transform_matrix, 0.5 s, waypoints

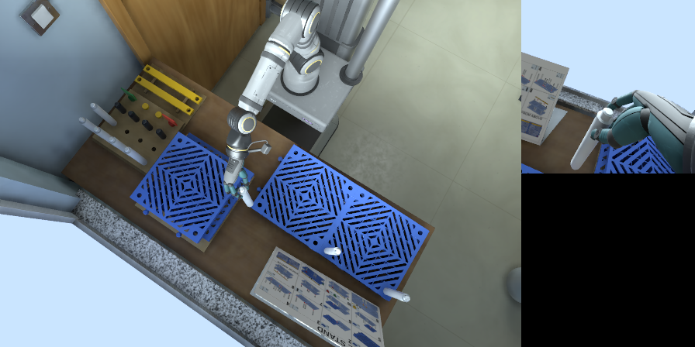R 568 89 285, 20 47 -86, 98 -13 15, 13, tips 17 25 105, 23 56 105, 1 45 99. Base. Camera 677 234 1264, -18 -13 -98, -55 83 -1
matrix: 0.045 0.980 0.196 0.568 0.873 -0.134 0.470 0.089 0.486 0.149 -0.861 0.285; gripper: 0.013; thumb: 0.017 0.025 0.105; index: 0.023 0.056 0.105; middle: 0.001 0.045 0.099
base: 0.000 0.000 0.000

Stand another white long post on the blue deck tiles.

matrix: -0.363 0.930 -0.053 0.560 0.789 0.337 0.514 0.304 0.496 0.145 -0.856 0.284; gripper: 0.000; thumb: 0.018 0.056 0.092; index: 0.018 0.037 0.098; middle: 0.004 0.036 0.094
